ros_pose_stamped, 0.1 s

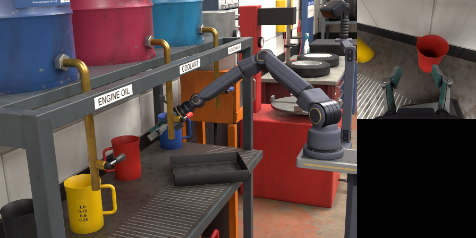R 766 9 199, 75 35 -56, 41 -91 -2, 71. Camera -93 1519 736, 42 -87 -27, -90 -43 -4
pose: {position: {x: 0.7657, y: 0.0089, z: 0.1986}, orientation: {x: -0.865, y: -0.181, z: -0.456, w: 0.107}}
gripper: {position: 0.0710}

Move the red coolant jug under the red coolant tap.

pose: {position: {x: 0.7938, y: 0.0141, z: 0.1986}, orientation: {x: -0.852, y: -0.198, z: -0.473, w: 0.110}}
gripper: {position: 0.0560}
